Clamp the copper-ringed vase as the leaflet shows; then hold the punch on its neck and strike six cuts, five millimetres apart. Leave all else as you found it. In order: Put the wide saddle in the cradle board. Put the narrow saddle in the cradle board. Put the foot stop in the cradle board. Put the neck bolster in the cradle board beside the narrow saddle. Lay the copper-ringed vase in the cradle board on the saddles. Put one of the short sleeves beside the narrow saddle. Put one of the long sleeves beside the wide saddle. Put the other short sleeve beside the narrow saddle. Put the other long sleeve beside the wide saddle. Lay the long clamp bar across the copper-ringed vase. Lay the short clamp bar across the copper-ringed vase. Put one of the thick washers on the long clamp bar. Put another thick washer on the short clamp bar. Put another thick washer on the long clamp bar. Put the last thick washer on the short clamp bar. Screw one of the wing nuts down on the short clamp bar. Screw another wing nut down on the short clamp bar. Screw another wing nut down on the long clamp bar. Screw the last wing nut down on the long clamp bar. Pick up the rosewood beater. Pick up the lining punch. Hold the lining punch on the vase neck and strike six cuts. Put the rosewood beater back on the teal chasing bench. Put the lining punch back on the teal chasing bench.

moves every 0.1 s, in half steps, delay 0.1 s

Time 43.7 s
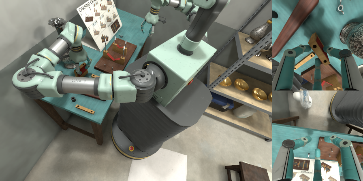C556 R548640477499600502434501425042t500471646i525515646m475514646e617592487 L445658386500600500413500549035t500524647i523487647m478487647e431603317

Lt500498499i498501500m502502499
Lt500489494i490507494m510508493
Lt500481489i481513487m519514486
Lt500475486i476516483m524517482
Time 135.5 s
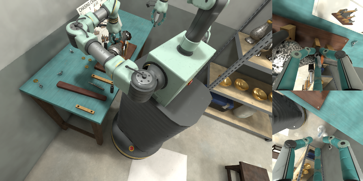C556 R558621479500600500533500594034t500475646i522512646m478512646e627568479 L489649451509599510453495588015t500515646i512492646m485492647e454597381

Lt500502500i502499500m498499500
Lt500503500i503498500m498498500
Li503498500
hold
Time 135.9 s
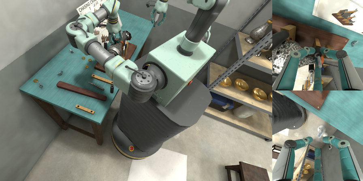C556 R557621479500600500533500594034t500475646i522512646m478512646e627568479 L488649451509599510453496588021t500518646i514491646m482491647e454597381

Lt500502500i502499500m499499499
Li502499500
hold
Lt500501500
Li501500500
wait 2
R485498479500496500500 L501478496
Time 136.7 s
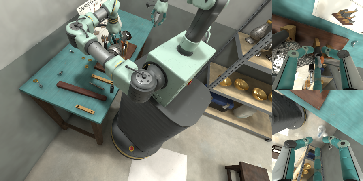C556 R557621479500600500533500594034t500475646i522512646m478512646e627568479 L489649451509599510453496588027t500521646i518489646m481489646e454597381

R469498461502490501500 L501456496
R445498435502484501500e439470510 L501422496
R429498418500480500500 L497402495
R418498405500478500500 L492392483499500502500
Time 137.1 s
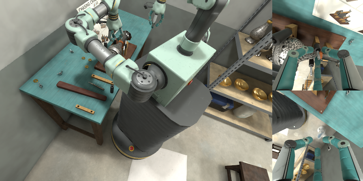C556 R552621473500600501527499596034t500475646i522512646m478512646e623567480 L489642451509599510453495588027t500521646i518489646m481489646e454593381

R414500398500476500500 L484398467498500501500
R411498395499476502500 L471426438497500503500
R409498392499476502500 L458456412495500503500
R409498392498476501500 L447480392495500505500
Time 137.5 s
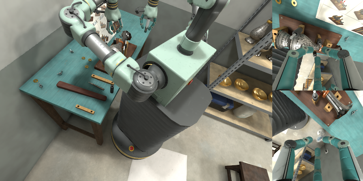C556 R537621456500600501514499599034t500475646i522512646m478512646e605560482 L486626445508599509453496588027t500521646i518489646m481489646e453581378

R411500393498476499500 L442488385e442498409
R411500393498476499500 L443490383495500503500e445500404
R416500392499476502500 L445490383495500503500e450500401
R420500389499474502500 L444490385495500505500e457494399
